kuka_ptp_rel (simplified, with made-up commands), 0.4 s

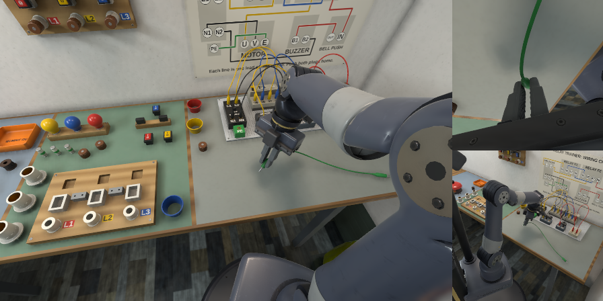R joints -24 18 92 13 80 46, 360 186 74, -26 13 -96, -43 -90 0, 10. Torso joints 327. Base. Head 20 52. Camera 11 179 545, 58 21 -79, 34 -94 0

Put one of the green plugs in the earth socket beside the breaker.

PTP_REL {A1 -8.71, A2 -0.91, A3 -1.27, A4 -11.62, A5 -8.07, A6 -3.51}
GRIP(0.0)
